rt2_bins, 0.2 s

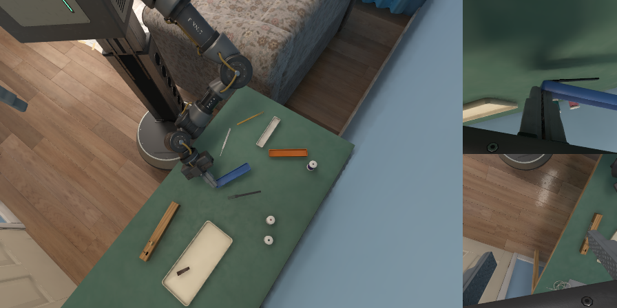R 456 22 1299, 0 0 -100, 0 100 0, 110. L 522 419 844, 54 52 -66, -39 85 35, 1. Camera 702 551 1671, -34 -7 -94, -1 100 -7

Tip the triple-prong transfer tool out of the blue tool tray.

0 128 128 128 128 128 128 0 125 115 124 93 100 178 254
